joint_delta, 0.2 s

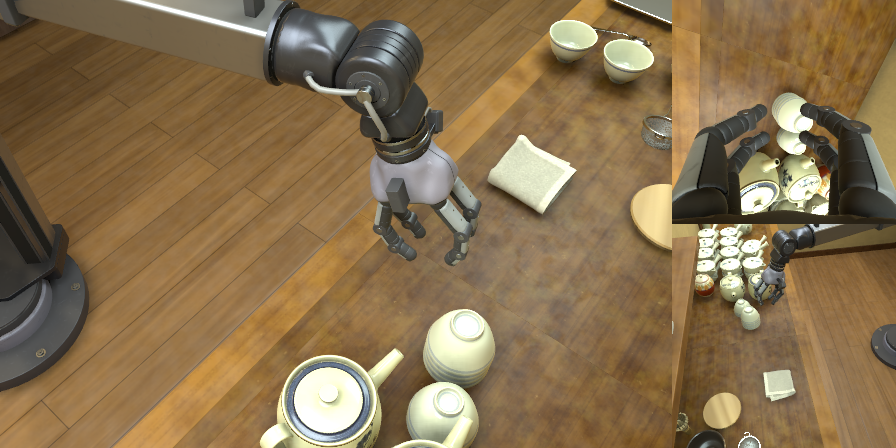R joints -63 289 289 -1 -70 1, 569 1020 161, 18 30 -94, 44 83 35, 36, tips 18 -26 147, 18 26 147, -18 26 147, -18 -26 147. Torso joints 921. Camera 1017 854 791, -61 6 -79, 9 100 1

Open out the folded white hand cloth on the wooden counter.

R473498498485556657499i500500500m500500500r500500500
